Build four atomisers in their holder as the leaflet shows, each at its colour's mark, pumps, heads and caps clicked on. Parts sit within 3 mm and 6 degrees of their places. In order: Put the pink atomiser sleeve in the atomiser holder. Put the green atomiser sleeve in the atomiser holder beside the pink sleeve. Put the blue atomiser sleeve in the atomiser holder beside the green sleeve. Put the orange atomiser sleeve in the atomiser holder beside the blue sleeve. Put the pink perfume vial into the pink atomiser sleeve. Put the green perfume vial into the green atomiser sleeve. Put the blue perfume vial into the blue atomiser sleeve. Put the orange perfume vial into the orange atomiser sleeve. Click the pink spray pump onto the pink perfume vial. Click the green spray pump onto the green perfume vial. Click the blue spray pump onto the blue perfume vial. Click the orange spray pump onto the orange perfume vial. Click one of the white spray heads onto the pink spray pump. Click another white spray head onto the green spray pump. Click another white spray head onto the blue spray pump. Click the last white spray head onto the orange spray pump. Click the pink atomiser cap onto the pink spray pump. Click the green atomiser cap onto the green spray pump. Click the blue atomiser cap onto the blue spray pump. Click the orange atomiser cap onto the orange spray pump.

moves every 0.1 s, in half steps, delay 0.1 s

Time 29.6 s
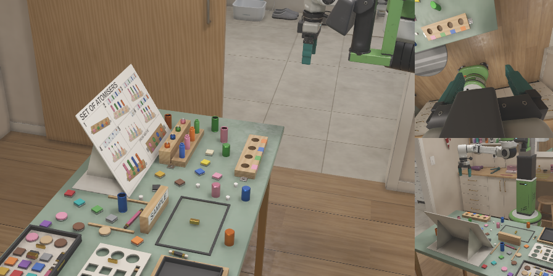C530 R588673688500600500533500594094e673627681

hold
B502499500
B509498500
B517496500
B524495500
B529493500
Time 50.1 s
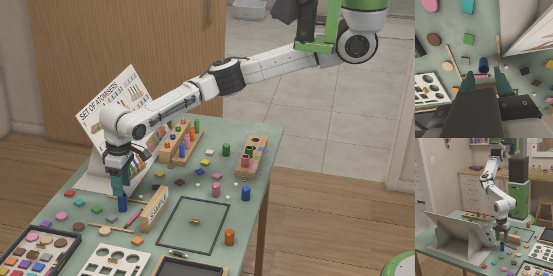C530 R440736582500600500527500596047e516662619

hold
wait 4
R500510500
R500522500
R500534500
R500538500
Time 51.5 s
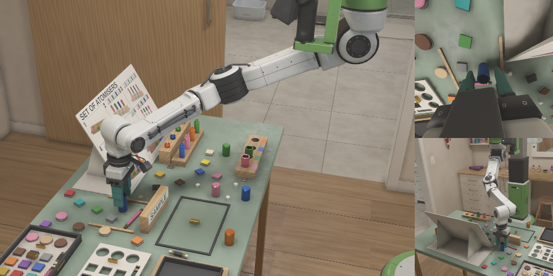C530 R440745582500600500527500596047e517665614

hold
hold
R500500500500500500460
R500500500500500500460
R500498500500500500460
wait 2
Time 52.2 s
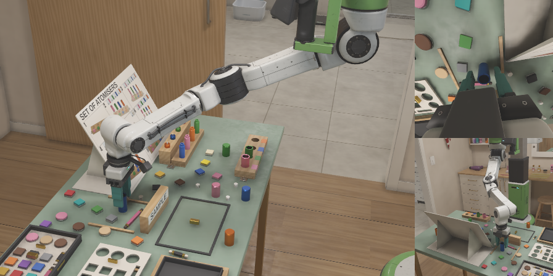C530 R440745582500600500527500596042e517665614

R500500500500500500460
R500500500500500500467
hold
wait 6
R501500497
hold
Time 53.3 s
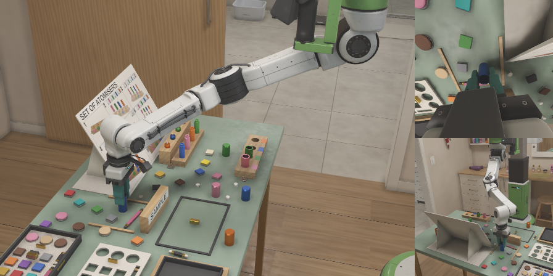C530 R440745582500600500527500596026e517665613

hold
hold
R500482500
R501462502
R504432505e493476549
R510414509e494470563
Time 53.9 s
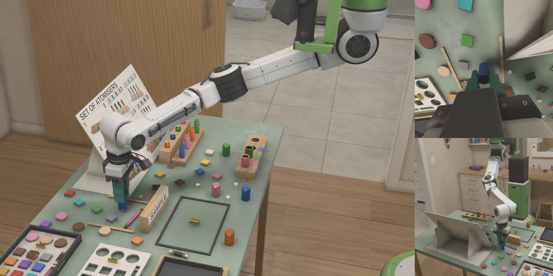C530 R440740582500600500527500596026e517663619

R530416524e502478586
R550434540
R567460556
R578480565
R584496569e551528604
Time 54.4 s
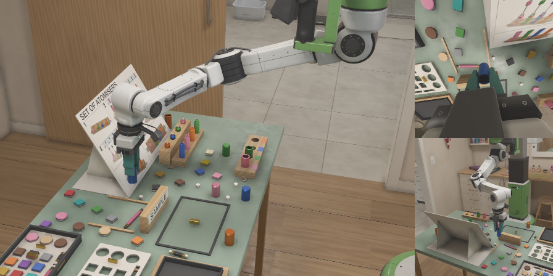C530 R452722591499600500527500596026e522663646

R584504569e556526596
R585506568e561526587
R585506568e568526582
R585506568e572526576
R584506569e576524572
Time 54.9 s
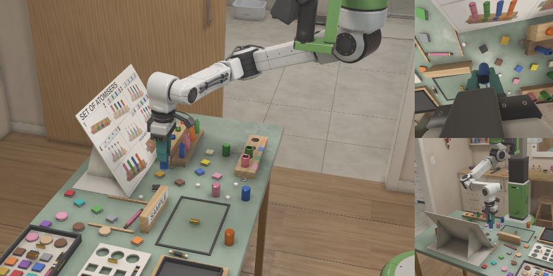C530 R474723609499600500527500596026e540670670

R584508569e580520566
R584506569e585516562
R585506568e590514559
R585506568e593512556
R584506569e595508551
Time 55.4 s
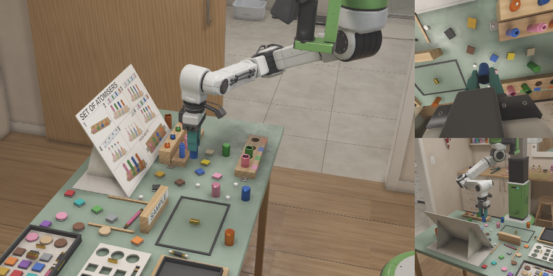C530 R497724628499600500527500596026e563675686

R584506569e600502546
R584506569e604498540
R584506569e608494534
R584506569e610490529
R584506569e614486523
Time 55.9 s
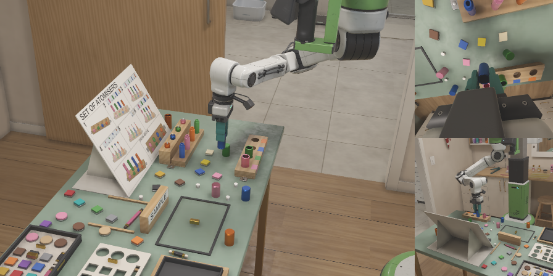C530 R519726646499600500527500596026e592674697

R583510567e613482515
R577516563
R566528552
R550534540
R527534523
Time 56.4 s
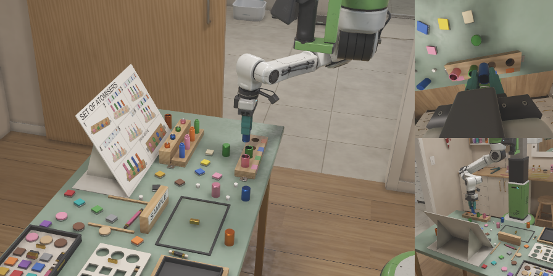C530 R539731662500600500527500596026e619671697

R511526511
R503514503
hold
R500500500
hold
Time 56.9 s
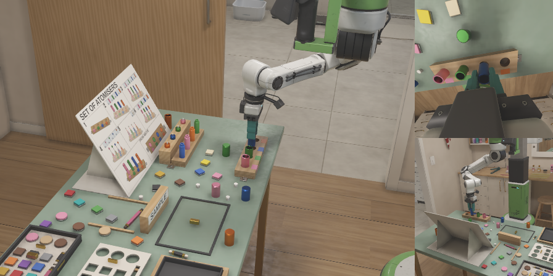C530 R542736665500600500527500596026e621672697

R500502500
R502508499
R504518498
R504524498
R502526499
R500524500
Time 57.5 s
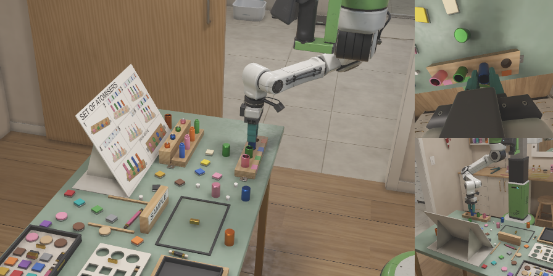C530 R542740664500600500527500596026e622674695

R500522500
hold
R502504499
hold
hold
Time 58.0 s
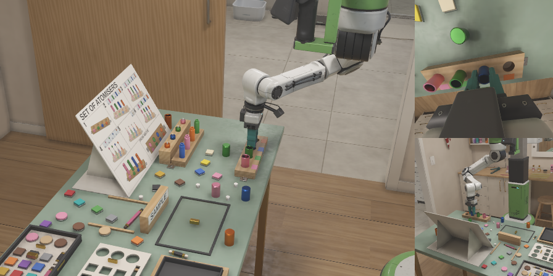C530 R542743664500600501527500596026e622675695

R500500500500500500513
hold
hold
hold
hold
hold
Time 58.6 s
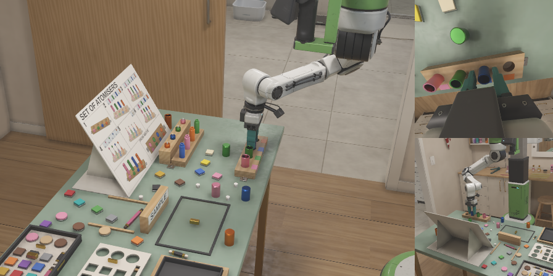C530 R542744664500600501527500596039e622676695

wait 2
R500482500500500500508
R498460501
R492440506498490501500
R479432513499478503500
R455442526500470504500
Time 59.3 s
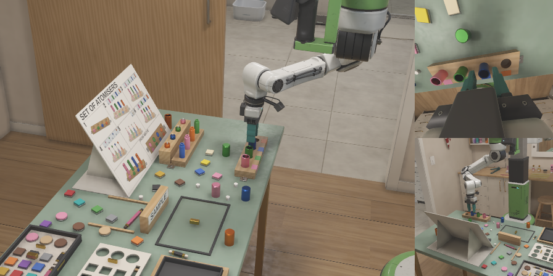C530 R541734665499600500522500598042e621669698

R432460540497466503500
R418480548497464503500e438460524
R415494551498464505500
R413504552499464507500
R415506551499464507500
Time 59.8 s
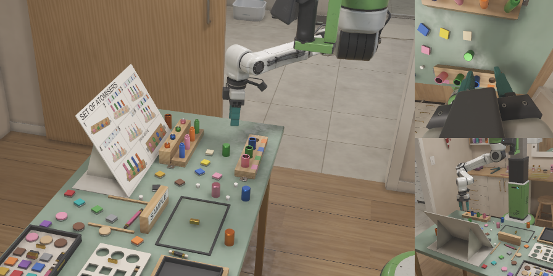C530 R522727677495600497490502599047e605661703

R415506551498462505500
R416506553498462505500
R416506553499464507500e431484497
R415506551499464507500e430484493
R415506551501464506500e423488487
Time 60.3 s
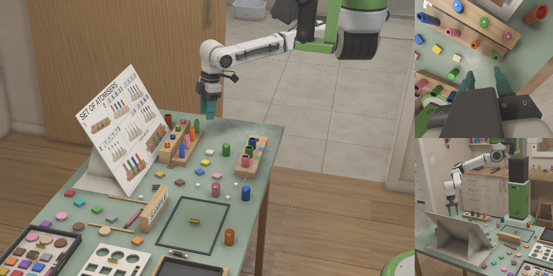C530 R499729691492599492456503590047e586657703

R415508551501464506500e420490482
R416508553499464507500e415492475
R418508552499464507500e410496467
R423512548500466504500e407498455
R433518542500470504500e406502449
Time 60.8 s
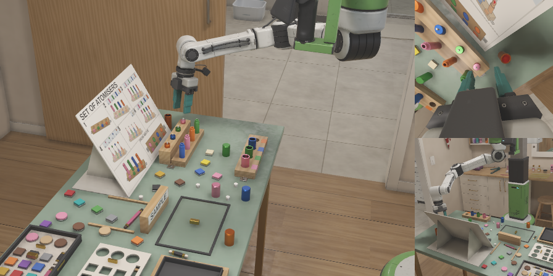C530 R476731705490599487428502570047e561655695

R453520529500478504500
R475518517502486504500
R491512508
hold
hold
